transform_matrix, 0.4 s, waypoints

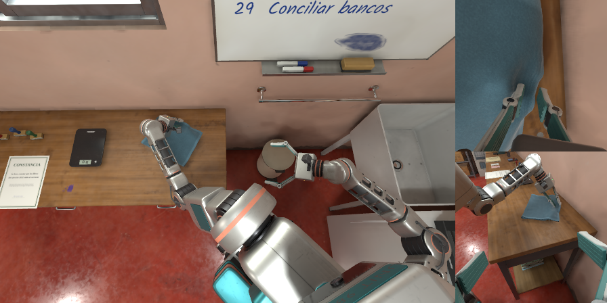R 291 329 1073, -42 77 -48, 82 55 16, 144. L 195 845 835, 54 15 -83, 80 24 56, 24. Camera 6 293 1942, 22 21 -95, 70 -72 0
right matrix: -0.385 0.822 -0.420 0.291 0.328 0.547 0.770 0.329 0.863 0.159 -0.480 1.073; gripper: 0.144
left matrix: -0.283 0.795 0.536 0.195 0.959 0.238 0.154 0.845 -0.005 0.558 -0.830 0.835; gripper: 0.024

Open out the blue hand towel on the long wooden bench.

left matrix: -0.285 0.950 0.131 0.160 0.959 0.283 0.034 0.836 -0.005 0.135 -0.991 0.859
